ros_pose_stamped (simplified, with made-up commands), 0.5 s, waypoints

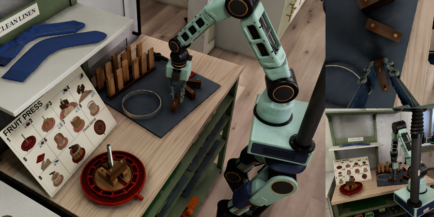R 433 -78 56, 1 0 -100, -100 2 -1, 21. Base. Camera 155 1094 1108, 21 -70 -68, -96 -28 0
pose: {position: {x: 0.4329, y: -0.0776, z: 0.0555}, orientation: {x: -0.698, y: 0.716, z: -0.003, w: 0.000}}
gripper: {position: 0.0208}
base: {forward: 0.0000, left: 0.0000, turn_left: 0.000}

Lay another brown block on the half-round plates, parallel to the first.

pose: {position: {x: 0.4886, y: 0.0943, z: 0.0956}, orientation: {x: -0.636, y: 0.772, z: -0.001, w: 0.000}}
gripper: {position: 0.0000}
base: {forward: -0.0001, left: 0.0002, turn_left: 0.000}
